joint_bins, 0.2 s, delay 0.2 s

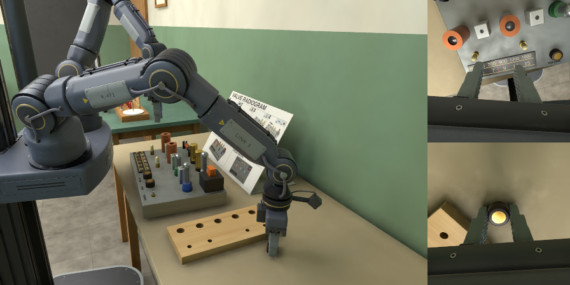R joints 22 67 -6 55 -16 50 7, 584 -417 16, 0 0 -100, -37 -93 0, 29. L joints -12 24 14 123 -33 47 39, 342 99 221, 0 0 -100, -21 -98 0, 41. Torso joints 586. Base. Camera 292 -1012 538, 21 91 -35, 97 -22 1

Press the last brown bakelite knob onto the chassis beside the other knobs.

119 101 129 176 118 110 116 46 128 128 128 128 128 128 128 95 128 128 128 128
